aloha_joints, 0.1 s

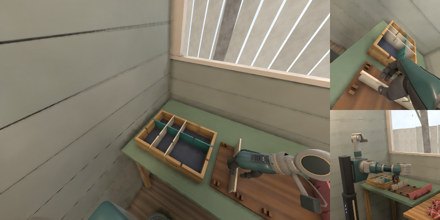R joints 85 66 -95 118 110 -54 -47, 415 -127 86, 1 0 -100, 1 100 0, 18, tips 15 30 125, 24 63 125, 6 63 125, -10 41 66, -21 40 59. Torso joints 663. Base. Camera 125 39 572, 64 39 -67, 52 -86 0
[1.476, 1.150, -1.653, 2.054, 1.914, -0.949, -0.829, 0.19, 0.015, 0.030, 0.125, 0.024, 0.063, 0.125, 0.006, 0.063, 0.125, -0.010, 0.041, 0.066, -0.021, 0.040, 0.059, 0.663, 0.000, 0.000, 0.000]

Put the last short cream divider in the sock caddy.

[1.448, 1.150, -1.662, 2.052, 1.893, -0.920, -0.837, 0.19, 0.015, 0.030, 0.125, 0.024, 0.063, 0.125, 0.006, 0.063, 0.125, -0.010, 0.040, 0.065, -0.022, 0.040, 0.059, 0.663, 0.000, 0.000, 0.000]
